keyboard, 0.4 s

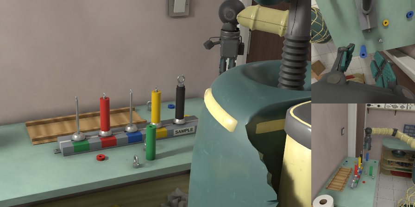R 251 519 1483, 0 100 0, 12 0 99, 56. Base. Camera 709, 1 38 92, 100 -2 0

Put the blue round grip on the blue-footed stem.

> d23 f44 w4
